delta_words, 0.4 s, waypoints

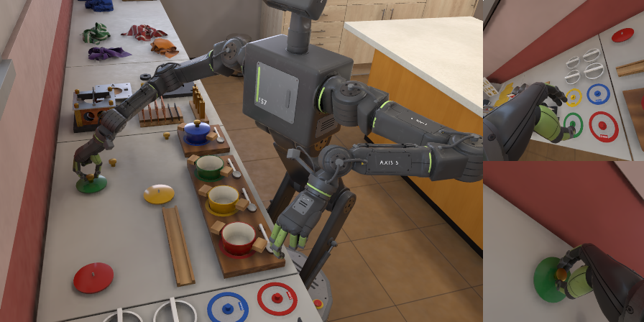R -483 892 1193, 1 100 0, -97 1 -23, 19, tips 14 29 124, 24 63 125, 7 64 125, -10 41 57, -21 40 52. L 140 706 707, 1 100 0, 73 0 68, 52, tips 15 -13 124, 24 -81 126, 6 -80 125, -10 -40 66, -22 -39 60. Base. Camera 936, 2 56 83, 100 -4 0

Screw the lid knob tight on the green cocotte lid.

R right 1 down 4 tipaway 1 cw 43 close 15t504518494i498490497m499492497r500501499l500500500 L near 1t500500500m500500500r500500500l500500500 B500500500
